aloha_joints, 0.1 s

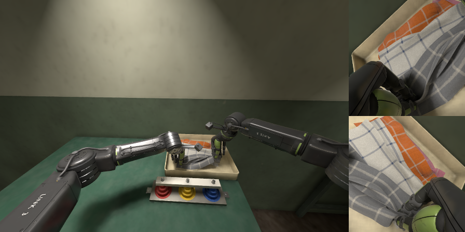R joints 97 38 -98 78 -90 70 -145, 570 -192 862, -35 5 -94, 93 13 -34, 0, tips 18 42 125, 22 54 127, 7 53 127, -12 47 122, -28 49 110. L joints 81 17 -85 86 53 -73 64, 561 -14 821, -7 -4 -100, -98 16 6, 0, tips 16 -41 125, 22 -52 126, 6 -48 124, -13 -47 122, -28 -49 109. Torso joints 308. Base. Camera 115 2 1308, 90 4 -44, 4 -100 0
[1.412, 0.291, -1.487, 1.495, 0.918, -1.271, 1.121, 0.00, 0.016, -0.041, 0.125, 0.022, -0.052, 0.126, 0.006, -0.048, 0.124, -0.013, -0.047, 0.122, -0.028, -0.049, 0.109, 1.685, 0.663, -1.708, 1.359, -1.565, 1.226, -2.532, 0.00, 0.018, 0.042, 0.125, 0.022, 0.054, 0.127, 0.007, 0.053, 0.127, -0.012, 0.047, 0.122, -0.028, 0.049, 0.110, 0.308, 0.000, 0.000, 0.000]

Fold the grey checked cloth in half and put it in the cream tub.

[1.407, 0.298, -1.488, 1.526, 0.910, -1.283, 1.140, 0.00, 0.021, -0.082, 0.101, 0.018, -0.027, 0.114, 0.005, -0.039, 0.119, -0.013, -0.047, 0.122, -0.027, -0.050, 0.109, 1.685, 0.663, -1.708, 1.359, -1.565, 1.226, -2.532, 0.00, 0.021, 0.081, 0.102, 0.019, 0.028, 0.113, 0.005, 0.039, 0.119, -0.012, 0.047, 0.122, -0.028, 0.049, 0.110, 0.308, 0.000, 0.000, 0.000]
